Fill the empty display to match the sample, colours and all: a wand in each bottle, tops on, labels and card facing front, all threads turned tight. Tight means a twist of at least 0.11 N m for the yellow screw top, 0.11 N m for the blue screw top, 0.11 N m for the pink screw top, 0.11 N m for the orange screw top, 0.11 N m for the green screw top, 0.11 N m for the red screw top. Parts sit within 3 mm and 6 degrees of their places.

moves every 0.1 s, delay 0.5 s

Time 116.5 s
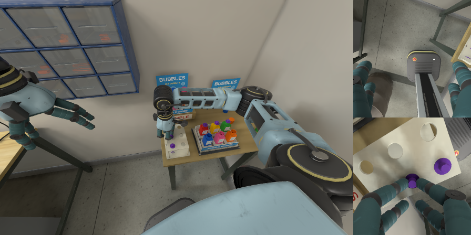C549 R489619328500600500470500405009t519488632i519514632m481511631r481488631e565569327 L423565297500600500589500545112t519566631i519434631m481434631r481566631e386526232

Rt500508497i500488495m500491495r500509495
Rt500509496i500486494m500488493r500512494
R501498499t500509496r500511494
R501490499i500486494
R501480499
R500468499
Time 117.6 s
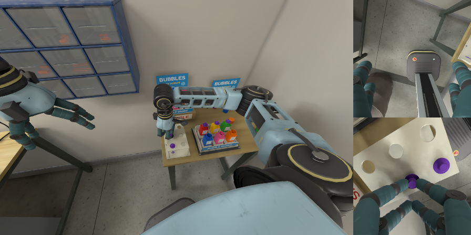C549 R489616328500600501470500405008t519489631i519512631m481506630r481494630e565567328 L423565297500600500589500545112t519566631i519434631m481434631r481566631e386526232

R551469498e547478487
R566479498e561487477
R574486498
R576490498
R573493498
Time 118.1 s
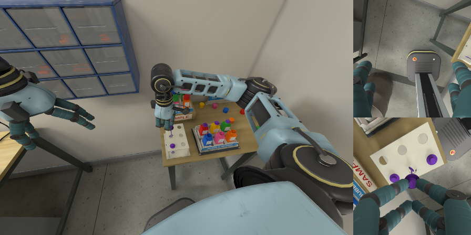C549 R491598328499600501470501405007t519489631i519512631m481506630r481494630e568558328 L423565297500600500589500545112t519566631i519434631m481434631r481566631e386526232

R567496497
R550505498
R531512498
R514513499
hold
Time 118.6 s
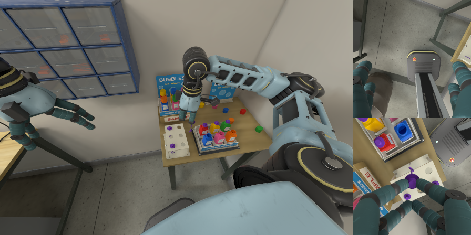C550 R521590321498600501470501404007t519489631i519512631m481506630r481494630e595554309 L425566290500600500589500546112t519566631i519434631m481434631r481566631e387527225

hold
hold
R500499498500500499500
hold
hold
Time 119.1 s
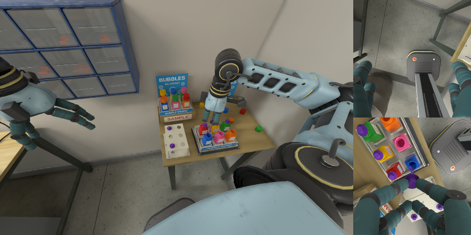C550 R534594322499600501470500404007t519489631i519512631m481506630r481494630e606552297 L424566290500600500589500546112t519566631i519434631m481434631r481566631e387527225

R500500499
hold
hold
hold
hold
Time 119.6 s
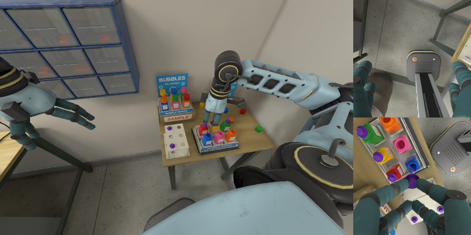C550 R535594321500600500470500404007t519489631i519512631m481506630r481494630e606552298 L424566290500600500589500546112t519566631i519434631m481434631r481566631e387527225

R500504498499500501500
R500508497498500502500
R500513497
R500516498
R500522499
R500527499
R500532499
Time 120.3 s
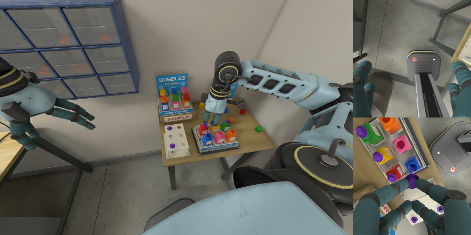C550 R535595321499600499470499405007t519489631i519512631m481506630r481494630e607552297 L424566290500600500589500546112t519566631i519434631m481434631r481566631e387527225

R500535498
R500531498
R500525498
R500517499
R500512499
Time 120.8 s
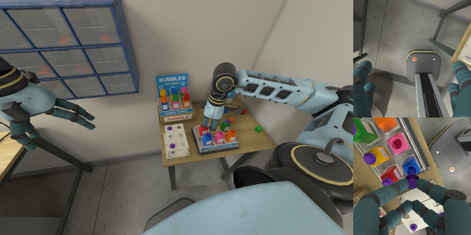C550 R535606321499600498470498404007t519489631i519512631m481506630r481494630e607553296 L424566290500600500589500546112t519566631i519434631m481434631r481566631e387527225

R500507499
hold
hold
hold
hold
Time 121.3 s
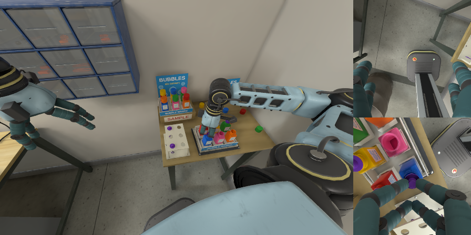C550 R535615321499600498470498404007t519489631i519512631m481506630r481494630e607555296 L424566290500600500589500546112t519566631i519434631m481434631r481566631e387527225

hold
Rt500504499i500493498m500494498r500505498
Rt500499500i500500501m500499500r500499500
Rt500498500i500502500m500502500r500498500
Rt500496500i500504500m500504500r500496500
Rt500494500i500506499m500510500r500492500
Rr500491500
Rt500498500i500502499m500507500
Rm500504500
R500495499i500499500
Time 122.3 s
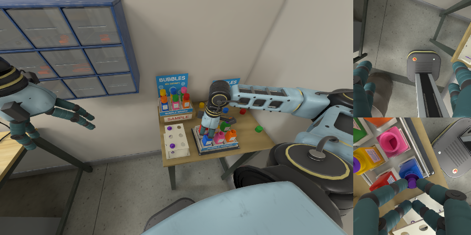C550 R535616321499600498470498404012t519486631i519514632m481508631r481492630e607555296 L424566290500600500589500546112t519566631i519434631m481434631r481566631e387527225

R500487499
R491481496501498500500t500497500i500503500m500504500r500496500
R477479492501495500500
R459485487501491500500i500503500
R445495483500489500500e455515545
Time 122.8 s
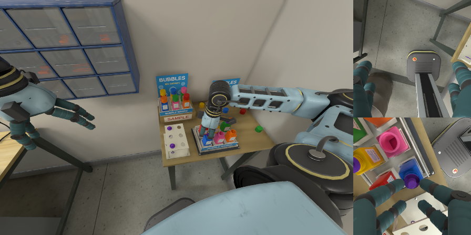C550 R535615321499600498470498404020t519482631i519518631m481517631r481483630e607555296 L424566290500600500589500546112t519566631i519434631m481434631r481566631e387527225

R436504480500487500500
R432508479501487500500
R434509479501487500500
R438509479501488500500
R448508482501489500500
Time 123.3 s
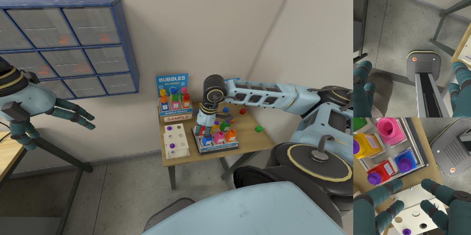C550 R524609318499600499478499402026t519479631i519521631m481521631r481479630e600558305 L424566290500600500589500546112t519566631i519434631m481434631r481566631e387527225

R460506486501492500500
R474504491500495501500
R487502495500497501500
hold
hold
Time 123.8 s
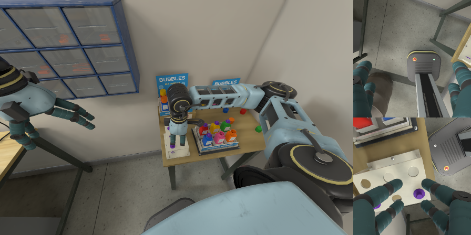C549 R497612316501600500495500400026t519479631i519521631m481521631r481479630e573564326 L423565297500600500589500545112t519566631i519434631m481434631r481566631e386526232

hold
hold
hold
R500506500
R500512500t500503499i500495499m500495499r500504499
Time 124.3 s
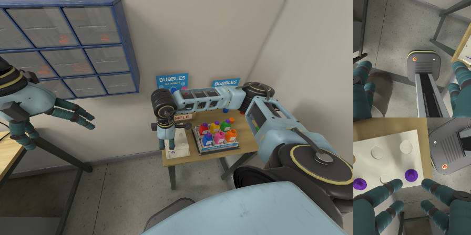C549 R491613314500600500500500400026t519479631i519521631m481521631r481479630e565565328 L424565297500600500589500545112t519566631i519434631m481434631r481566631e386526232

R500517500t500502500i500498500m500498500r500502500
R501517500t500503499i500496499m500496499r500503499
R501512499t500500501i500500501m500500501r500500501
R501507499t500502500i500497500m500496500r500503500
Rt500499501i500502501m500501501r500498501
Rt500505500i500496500m500496500r500503500
Rm500496500r500503500
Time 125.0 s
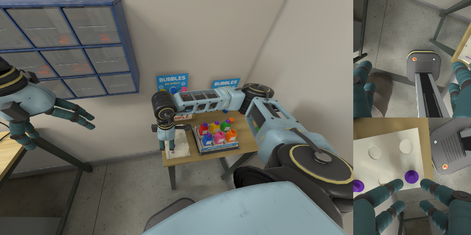C549 R490617314500600500500500400022t519481631i519519630m481519630r481481630e566567328 L423565297500600500589500545112t519566631i519434631m481434631r481566631e386527232

Rt500505500i500496500m500495500r500504500
Rt500505500i500496500m500496500r500504500
Rt500505500i500496500m500496500
Rt500500499i500498500m500496500r500504501
Rt500499499i500501500m500496500
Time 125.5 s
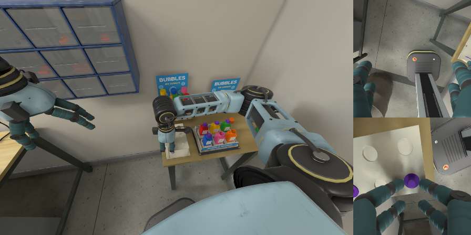C549 R491620314500600500500500400017t519484631i519517631m481516631r481483631e566568327 L423565297500600500589500545112t519566631i519434631m481434631r481566631e386527232

Rm500496500r500504500
Rm500496500r500505500
Rm500496500r500505500
Rt500499500r500505500
Rt500502499i500495498m500496498r500504498
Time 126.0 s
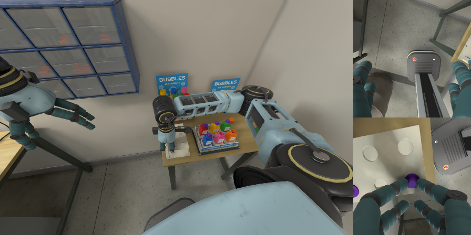C549 R491620314500600500500500400010t519487631i519514631m481510631r481488631e566568327 L423565297500600500589500545112t519566631i519434631m481434631r481566631e386527232

Rt500506498i500490496m500491495r500508495
Rt500509497i500486494m500487493r500513493
R500498499i500488495r500512494
R500491500
R500482500
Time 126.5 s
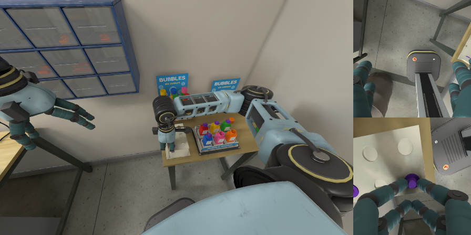C549 R491620314500600500500500400012t519486631i519515631m481506631r481493632e566568327 L423565297500600500589500545112t519566631i519434631m481434631r481566631e386527232

R500471499
R501463499
R501458499
R502455499e496479504
R506452500
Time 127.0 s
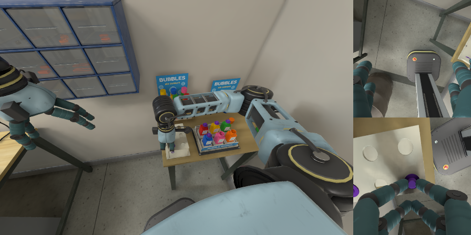C549 R491618315500600500500500400008t519488630i519512630m481505630r481493631e566567327 L423565297500600500589500545112t519566631i519434631m481434631r481566631e386527232

R513451503e509472501
R531460507e529473494
R548471511e549478486
R563484514
R569492515
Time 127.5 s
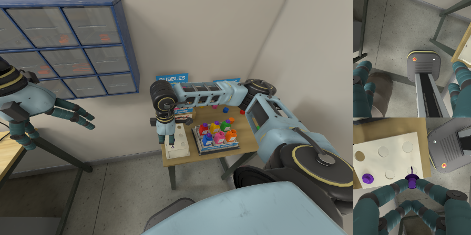C549 R491603315500600500500500400008t519488630i519512630m481505630r481493631e565560329 L423565297500600500589500545112t519566631i519434631m481434631r481566631e386526232

R571496516
R571497516
R571497516
R571498516
R567501515
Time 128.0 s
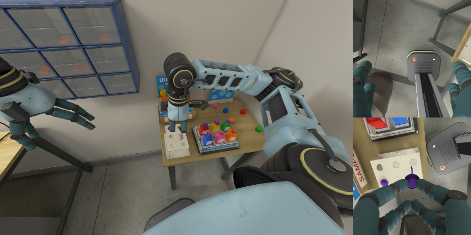C549 R510589319499600500500500400008t519488630i519512630m481505630r481493631e584552322 L424565297500600500589500545112t519566631i519434631m481434631r481566631e386527232

R560504513
R543510509
R526514505
R511513502
hold
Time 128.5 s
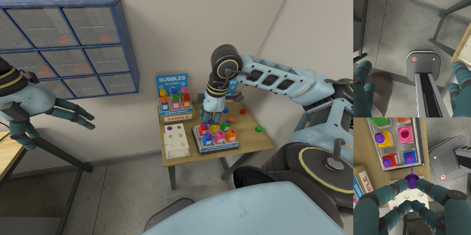C550 R536589319499600500501500400008t519488630i519512630m481505630r481493631e609551293 L424566290500600500589500546112t519566631i519434631m481434631r481566631e387527225

hold
hold
hold
R500502497
R500506497501500499500
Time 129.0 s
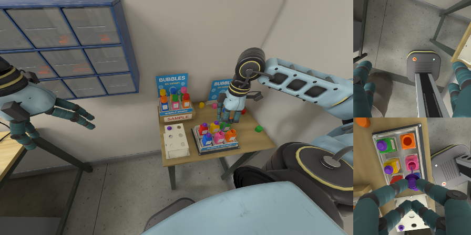C550 R550593323499600500501500400008t519488630i519512630m481505630r481493631e614550283 L424566290500600500589500546112t519566631i519434631m481434631r481566631e387527225

R500510497
R501513498
R500516498
R500519498
R500524499
R500528499
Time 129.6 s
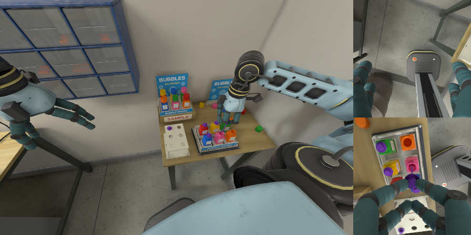C550 R550595322500600500501500400008t519488630i519512630m481505630r481493631e615549282 L424566290500600500589500546112t519566631i519434631m481434631r481566631e387527225

R500530499
R500530498
R500524498
R500518499
R500513499
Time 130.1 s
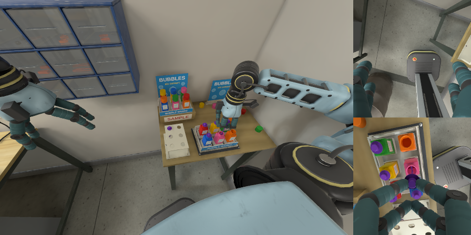C550 R550603322501600501501501400008t519488630i519512630m481505630r481493631e615549282 L424566290500600500589500546112t519566631i519434631m481434631r481566631e387527225

R500509499
R500506499
hold
hold
hold
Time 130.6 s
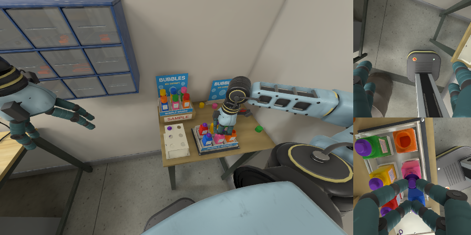C550 R550613322501600500501500400008t519488630i519512630m481505630r481493631e615549282 L424566290500600500589500546112t519566631i519434631m481434631r481566631e387527225

hold
hold
hold
R499498499
hold
hold
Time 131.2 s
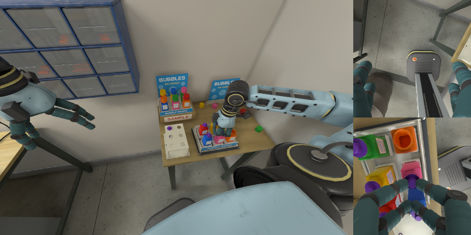C550 R550616322501600501501501400008t519488630i519512630m481505630r481493631e615549282 L424566290500600500589500546112t519566631i519434631m481434631r481566631e387527225

hold
Rt500505498i500491497m500491496r500509496
Rt500502499i500497499m500497499r500503499
Rt500499500i500501500m500501500r500499500
Rt500497500i500503500m500503500r500497500
Rt500495500i500505500m500505500r500495500
Rt500494500i500506500m500511500r500491500
Rt500497500i500503500
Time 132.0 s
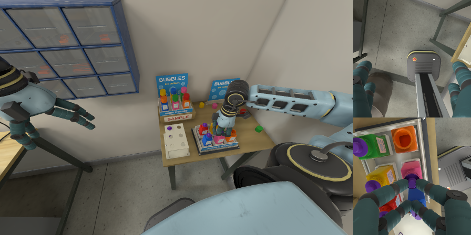C550 R550615322501600501501501400008t519488630i519512630m481505630r481493631e615549283 L424566290500600500589500546112t519566631i519434631m481434631r481566631e387527225

Rt500499501
R500498499
R500490499m500502500
R496482499t500497500i500502500m500504500r500496500
R480478502
